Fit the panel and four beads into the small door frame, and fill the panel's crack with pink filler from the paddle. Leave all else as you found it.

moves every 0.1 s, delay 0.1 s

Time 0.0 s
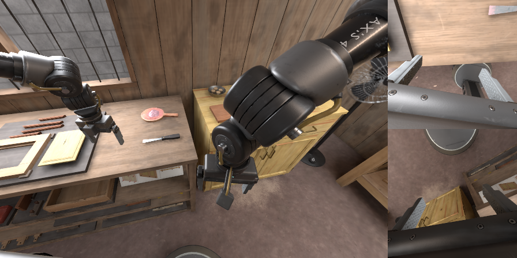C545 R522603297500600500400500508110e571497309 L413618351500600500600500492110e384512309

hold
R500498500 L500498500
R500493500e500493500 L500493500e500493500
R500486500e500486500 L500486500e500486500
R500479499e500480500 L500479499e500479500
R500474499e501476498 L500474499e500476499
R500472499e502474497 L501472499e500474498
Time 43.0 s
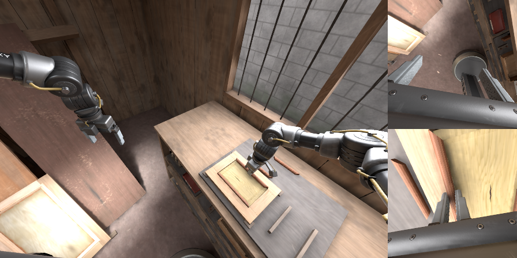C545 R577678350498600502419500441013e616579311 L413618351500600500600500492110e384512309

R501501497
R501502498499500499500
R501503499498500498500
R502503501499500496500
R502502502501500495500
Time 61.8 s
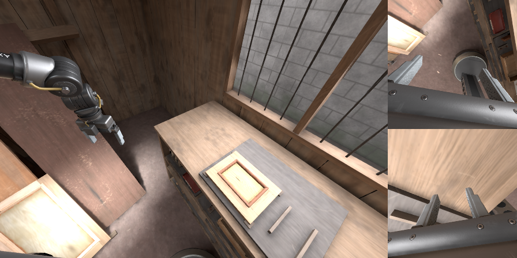C545 R631676243488599497481495402050e661554219 L413618351500600500600500492110e384512309

R533502451502515502500e493481473
R533502451502515501500e496483488
R534502451502516501500e499488500
R535503450501516501500e502494510
R536503450502516501500e504504515
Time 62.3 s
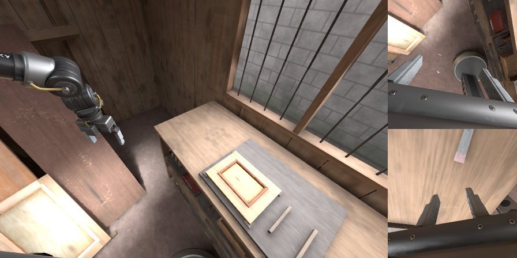C545 R650677217485599505453497412050e659545210 L413618351500600500600500492110e384512309

R535503451502516501500e506518520
R531502456502514500500e506528524
R527501463502511500500
R524501468502510500500
R523502469502510500500
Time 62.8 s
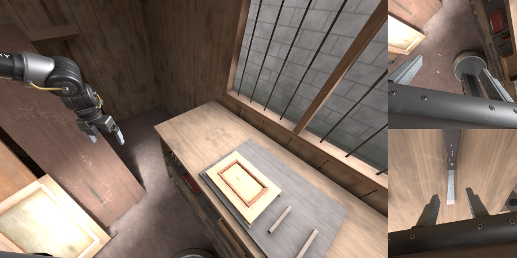C545 R665678195486598510434498425050e661559221 L413618351500600500600500492110e384512309

R522502467502511500500
R522502467502511500500
R521502468502511500500
R520503471502510500500
R515501477502508500500
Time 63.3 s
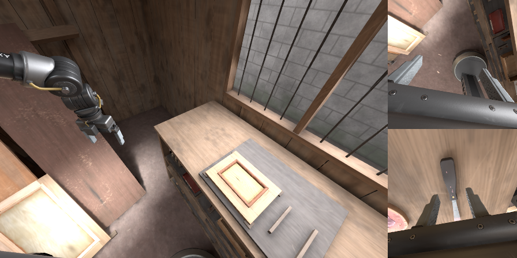C545 R675679180487598514423499436050e657579214 L413618351500600500600500492110e384512309

R509500487
hold
hold
hold
hold
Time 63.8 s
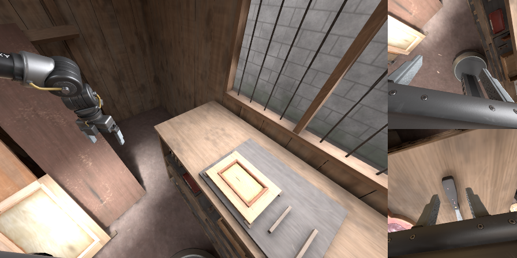C545 R679679174487598517419499442050e652585202 L413618351500600500600500492110e384512309

hold
R501508501501500500494
R502517503501499500500
R501524503e487514482
R501522501e486512481
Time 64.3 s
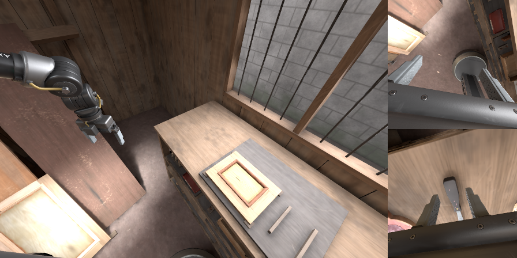C545 R680683175487598517419500441044e649588197 L413618351500600500600500492110e384512309

R501516499e488508483
R501508499e491505490
R501503500e496502497
Re498501500
hold
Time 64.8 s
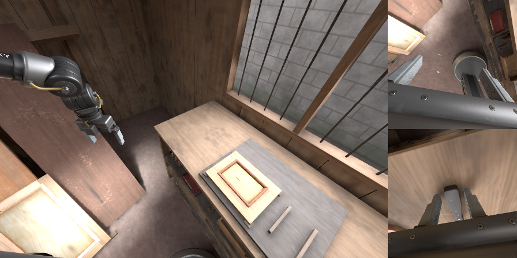C545 R680689175487598517419500441044e645591193 L413618351500600500600500492110e384512309

R500500500500500500460
R500500500500500500460
R500500500500500500460
hold
hold
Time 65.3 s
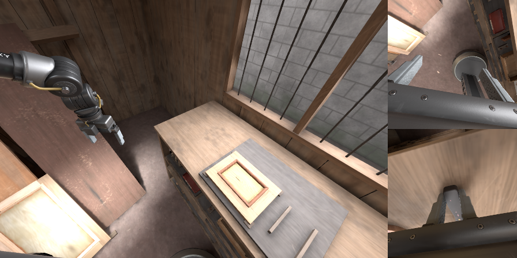C545 R680689175487598517419500441026e645591193 L413618351500600500600500492110e384512309

hold
R501486500
R504471501499501499500
R513460505496505497500e534456543
R522459510493510496500e530449543
R531463516489515495500
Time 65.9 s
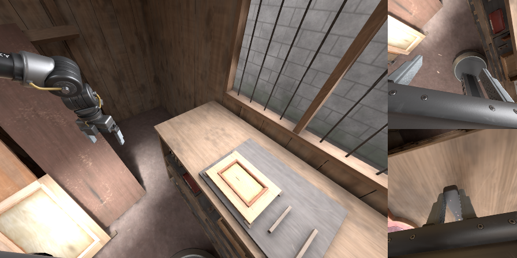C545 R682680176490598516418501443026e653582203 L413618351500600500600500492110e384512309

R538468517486519494500
R543472517484522494500
R545474517484522494500
R545479517484521495500
R541483516485519497500
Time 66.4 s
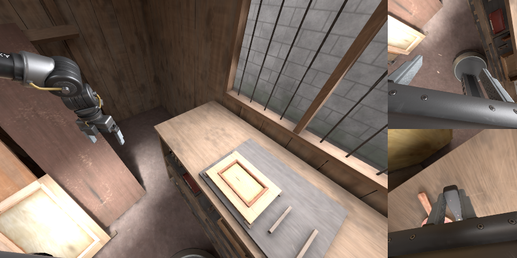C545 R703664184502600492403500474026e662554223 L413618351500600500600500492110e384512309

R527490511490513498500
hold
R502500500
hold
hold
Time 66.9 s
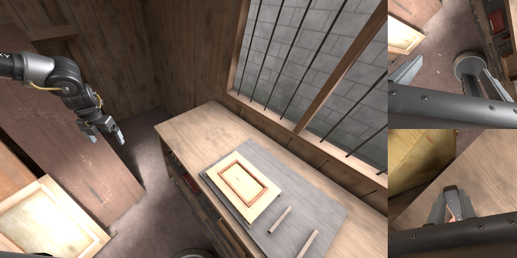C545 R712660188502598480401500489026e662552225 L413618351500600500600500492110e384512309

R500506500
R500512500
R500514500
R500510500499500500500
R500507500
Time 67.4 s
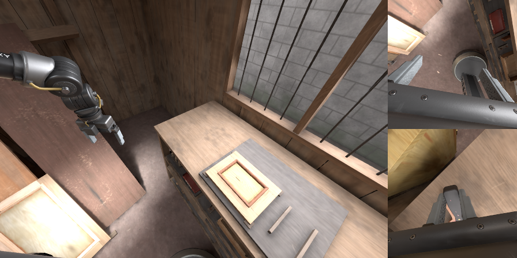C545 R712664188502598480401500489026e662556224 L413618351500600500600500492110e384512309

hold
R499502500
hold
hold
hold
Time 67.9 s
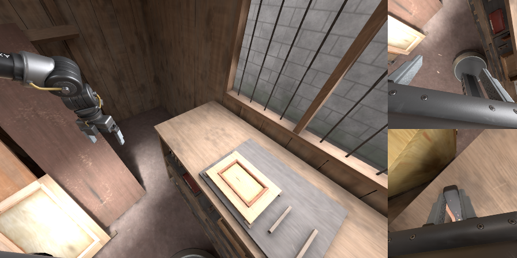C545 R712666188502598480401500489026e662557223 L413618351500600500600500492110e384512309

hold
hold
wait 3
Re500498496 Le500500500
hold
hold
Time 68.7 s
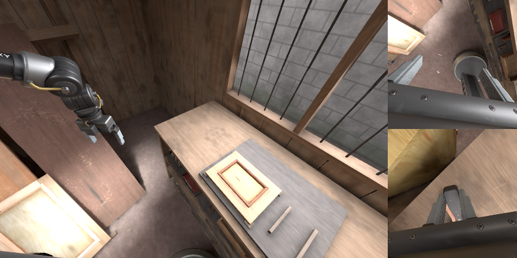C545 R712666188502598480401500489026e662556223 L413618351500600500600500492110e384512309

hold
Re499498496
hold
hold
Re499499495 Le500501500
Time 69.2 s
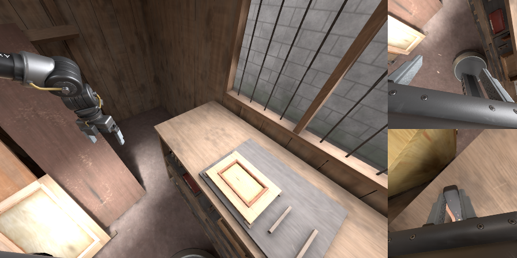C545 R712666188502598480401500489026e662556221 L413618351500600500600500492110e384512309

R500498500
R499488502
R495476504
R483477516500498500500
R469486529500496500500
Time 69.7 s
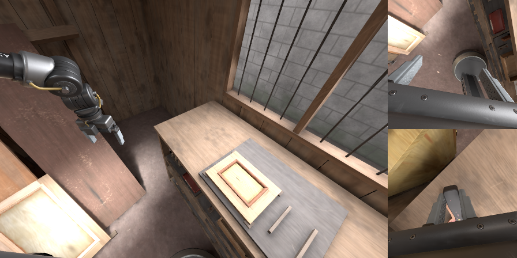C545 R710660189502598479401500489026e661550219 L413618351500600500600500492110e383512309

R460494539500495500500
R458497542500495501500
R458498542500496501500
R458499541500496501500
R458499541500495500500
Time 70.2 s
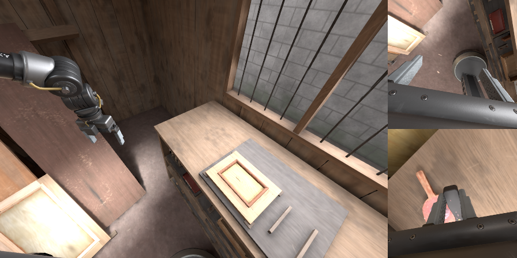C545 R689657210504598479402500480026e658532217 L413618351500600500600500492110e384512309

R457499541501495500500
R457498541501495500500
R457498541500496501500
R457499541500496501500
R457500541500495501500
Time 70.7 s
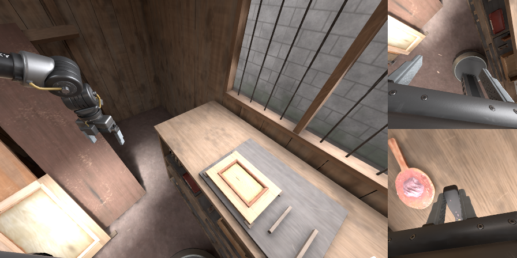C545 R668657230506598480404500473026e659531219 L413618351500600500600500492110e384512309

R458499541500495500500
R458499541500495500500
R457499541500496500500
R457499541500496500500
R457499541500495500500
